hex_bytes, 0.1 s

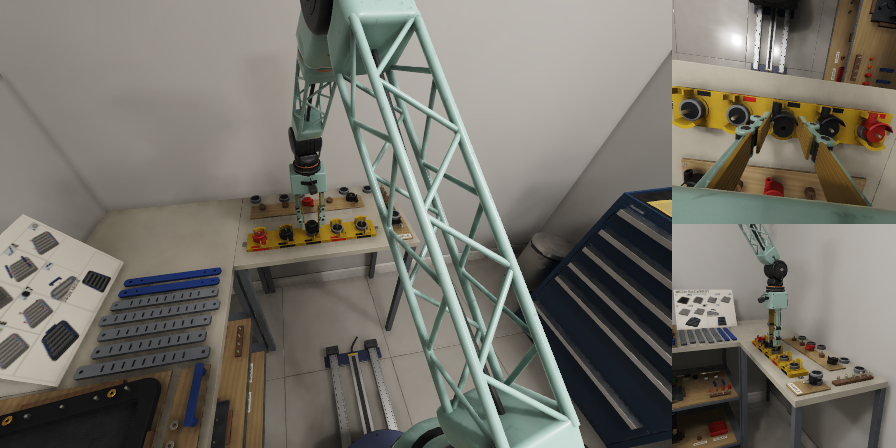R -96 691 762, 0 100 0, -99 0 -16, 51. Base. Camera 780, 0 68 74, 100 0 0

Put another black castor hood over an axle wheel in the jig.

80080081C800800800C32800800800
